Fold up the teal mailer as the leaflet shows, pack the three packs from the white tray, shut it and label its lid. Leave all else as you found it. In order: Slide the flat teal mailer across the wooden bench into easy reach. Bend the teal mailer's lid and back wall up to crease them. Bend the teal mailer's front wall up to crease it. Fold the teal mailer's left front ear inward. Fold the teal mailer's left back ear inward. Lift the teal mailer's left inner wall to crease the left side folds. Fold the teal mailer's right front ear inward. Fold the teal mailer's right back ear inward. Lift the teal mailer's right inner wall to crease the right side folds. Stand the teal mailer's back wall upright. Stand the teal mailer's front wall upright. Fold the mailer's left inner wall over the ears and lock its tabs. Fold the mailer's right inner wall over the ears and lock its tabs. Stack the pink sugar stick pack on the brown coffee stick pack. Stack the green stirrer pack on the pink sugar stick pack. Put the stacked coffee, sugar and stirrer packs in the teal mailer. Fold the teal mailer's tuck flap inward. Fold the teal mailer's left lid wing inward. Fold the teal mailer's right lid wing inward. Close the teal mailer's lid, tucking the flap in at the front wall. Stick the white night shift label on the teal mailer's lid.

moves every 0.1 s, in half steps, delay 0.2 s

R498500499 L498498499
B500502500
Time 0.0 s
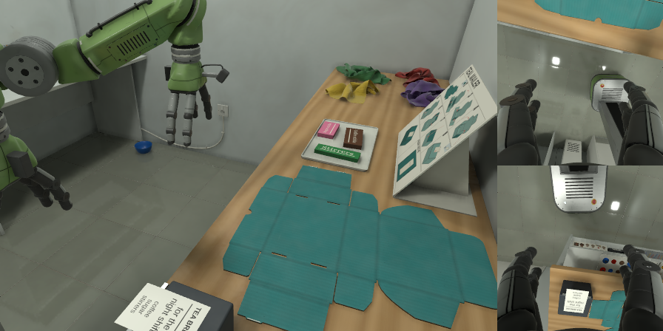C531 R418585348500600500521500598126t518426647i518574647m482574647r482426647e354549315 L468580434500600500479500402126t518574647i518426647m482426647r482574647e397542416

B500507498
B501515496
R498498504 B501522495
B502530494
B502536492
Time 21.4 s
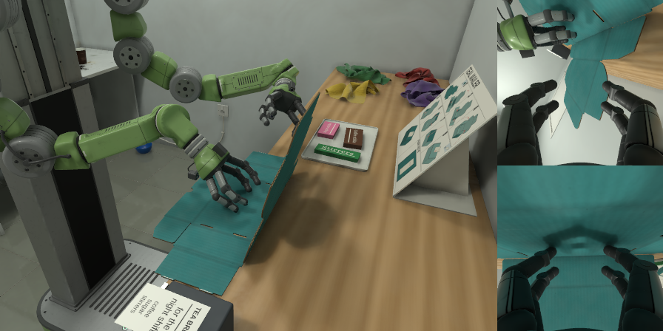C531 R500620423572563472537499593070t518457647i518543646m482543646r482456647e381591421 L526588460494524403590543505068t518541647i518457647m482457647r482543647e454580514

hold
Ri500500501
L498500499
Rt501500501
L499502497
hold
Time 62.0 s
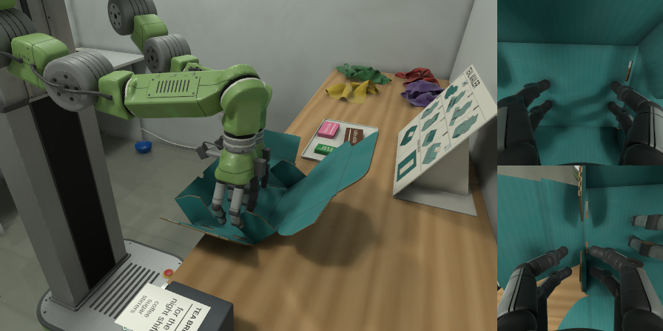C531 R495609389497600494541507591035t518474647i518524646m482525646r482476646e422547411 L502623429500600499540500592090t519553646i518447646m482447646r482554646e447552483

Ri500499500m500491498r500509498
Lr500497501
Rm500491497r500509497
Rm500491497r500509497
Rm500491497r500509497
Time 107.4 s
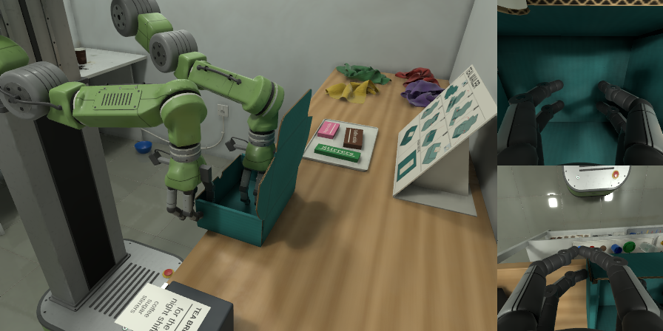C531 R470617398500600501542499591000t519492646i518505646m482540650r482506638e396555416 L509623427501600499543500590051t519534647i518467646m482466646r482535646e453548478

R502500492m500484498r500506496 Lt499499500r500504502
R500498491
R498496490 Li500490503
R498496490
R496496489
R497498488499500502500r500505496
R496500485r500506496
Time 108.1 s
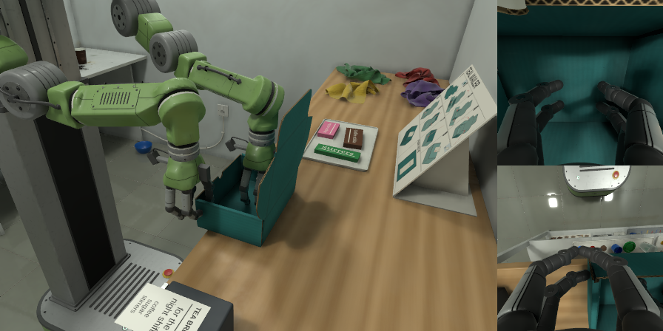C531 R470616398501600501542499591000t519492646i518505646m482542650r482508636e396554416 L509623427501600499543501590051t518533647i518466646m482466647r482534646e453548478

R497500483r500505496
R497500483 Lt500500501
R497500483r500507494
Rr500507494 Lt500501501
Lr500504502
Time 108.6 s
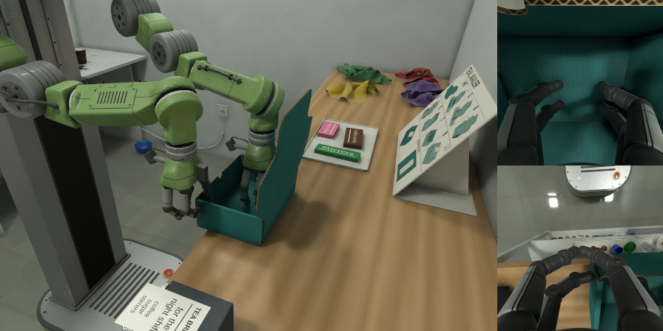C531 R469615397500600501542499591000t519492646i518505646m482547650r482513632e395554416 L509623427501600499543501590051t518533647i518466647m482466647r482534646e453548478

Rr500505495
Rr500505494 Lt500502500m500501500
Rm500475498
Rr500505495
Rr500504496 Lt500502500
R498500490
R496496489 Lt500502500m500501500
R495494487
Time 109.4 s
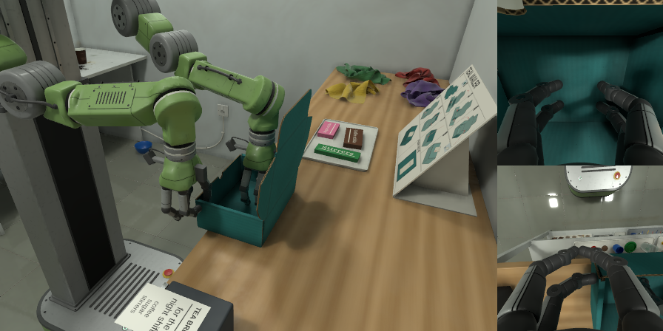C531 R469615396500600501542499591000t519492646i518505646m482549649r482517628e395554416 L509623427501600499544501590051t518533647i518466647m482466647r482534647e453548478

R495496487
R494498484r500504496
R495498482r500505495
R495500482r500504495 Li500492502
R495500482
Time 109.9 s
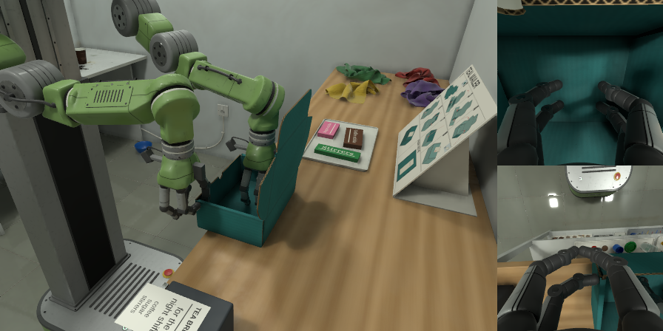C531 R468614395500600501542499591000t519492646i518505646m482551649r482520625e394554416 L509623427501600498544501590052t518534646i518465647m482466647r482534646e453548478

R496500485m500471498r500503496 Lm500501499
Rm500471498 Lt500502501i500495502
hold
L492542507i500496502r500507502
Lm500499501
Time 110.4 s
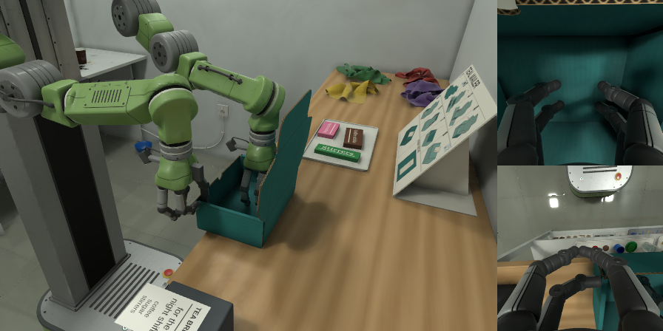C531 R467613394500600501542499591000t519492646i518505646m482553649r482523622e394554416 L509623427501600498543501590054t518533646i518463647m482467646r482532646e453548478

Li500497503r500508503
Li500498503
R496498489 Lr500508503
R494494489 Li500498502r500508502
R493494486 Li500498502r500508502
R494496484 Lr500509502
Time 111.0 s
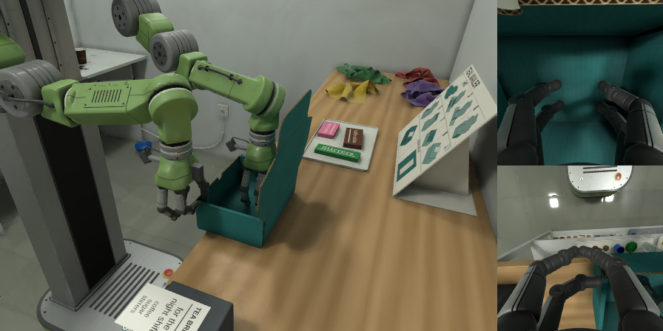C531 R467613394500600501542499591000t519492646i518505646m482553649r482523622e394554416 L509623426501600499543501590054t518534647i518464647m482466647r482533647e453548478

R493498481 Li500499502
R493498481
R492498483
Li500500502
Lr500510502
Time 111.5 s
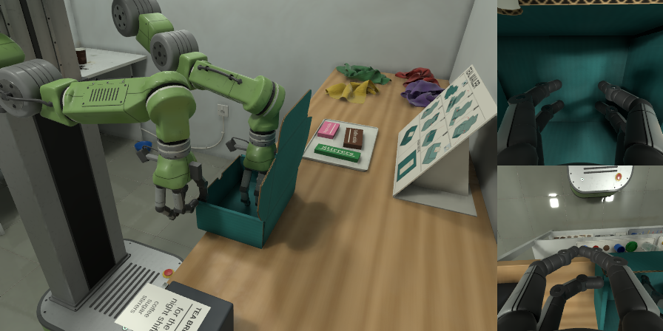C531 R466612392500600501542499591000t519492646i518505646m482556649r482524621e394553415 L509623426501600498543501590054t518534647i518464647m482466647r482533647e453548478

hold
Lt500500501i500501502
Lt500501500i500501501
Lt500501500
R495498487 Lt499500500i500502501r500511501
R493494486 Lt500500501
R492492485 Lt500500501
R491494482
R490496478 Lt500499501i500503502
